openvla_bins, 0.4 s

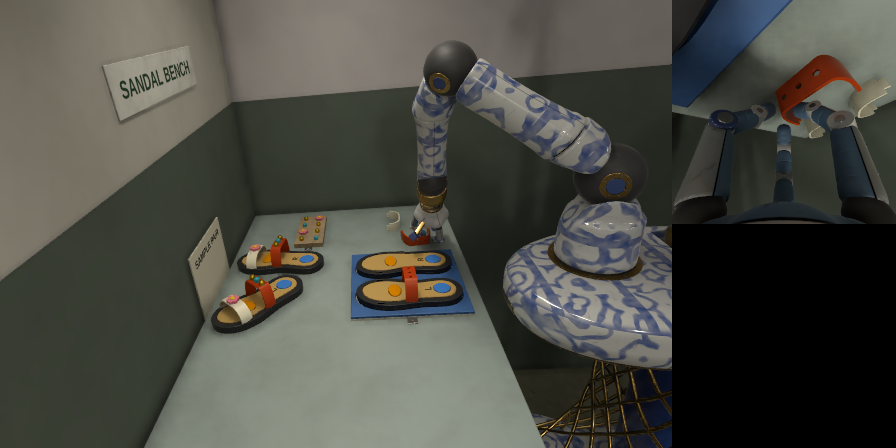R 277 25 1275, 17 51 84, -40 -74 53, 24, tips 0 -20 147, 17 10 147, -17 10 147. Base. Camera 638, -9 -89 -44

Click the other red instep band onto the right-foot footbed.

128 131 130 128 128 128 34 128 129 129 128 128 129 129 127 129 128 128 128
